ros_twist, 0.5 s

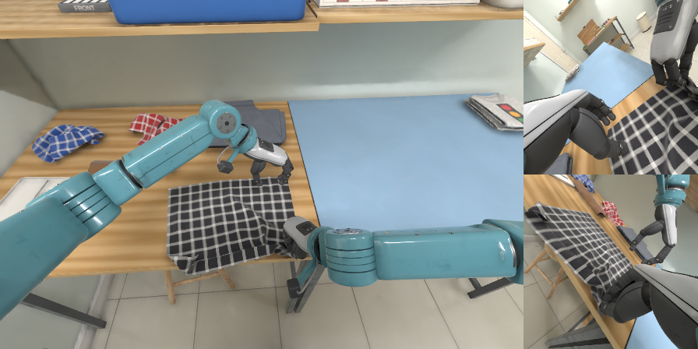R 393 -28 807, 0 0 -100, 87 50 0, 0, tips 16 41 123, 21 56 125, 5 57 125. L 548 48 858, 0 -1 -100, -31 95 -1, 41, tips 15 -19 124, 21 -75 125, 4 -75 125. Base. Head 9 49. Camera 157 12 1331, 65 10 -75, 15 -99 0

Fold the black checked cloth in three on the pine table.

right_twist: {linear: {x: 0.000, y: 0.000, z: 0.000}, angular: {x: 0.00, y: 0.00, z: 0.00}}
right_gripper: {position: 0.000}
right_thumb: {thumb_x: 0.000, thumb_y: 0.000, thumb_z: 0.000}
right_index: {index_x: 0.000, index_y: 0.000, index_z: 0.000}
right_middle: {middle_x: 0.000, middle_y: 0.000, middle_z: 0.000}
left_twist: {linear: {x: 0.109, y: -0.008, z: -0.045}, angular: {x: -0.02, y: 0.00, z: -0.13}}
left_gripper: {position: 0.042}
left_thumb: {thumb_x: 0.000, thumb_y: 0.000, thumb_z: 0.000}
left_index: {index_x: 0.000, index_y: 0.000, index_z: 0.000}
left_middle: {middle_x: 0.000, middle_y: 0.000, middle_z: 0.000}
cmd_vel: {linear: {x: 0.000, y: 0.000}, angular: {z: 0.000}}
head: {pan: 0.00, tilt: 0.00}
